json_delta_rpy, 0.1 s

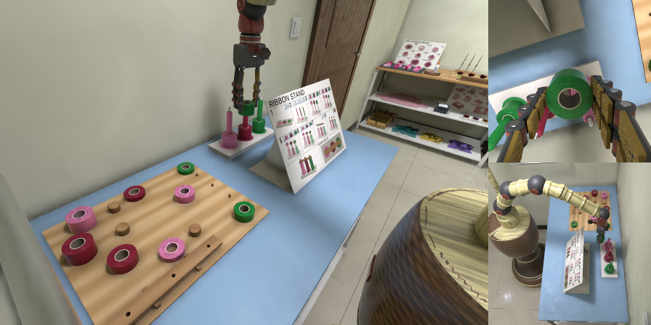R 705 -238 993, -1 0 -100, 37 93 0, 55. Base. Camera 288 416 1262, 44 -70 -55, -83 -56 5

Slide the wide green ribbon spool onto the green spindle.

{"arm": {"position": {"x": 6.7, "y": -22.5, "z": 8.1}, "grip": 0.34}}
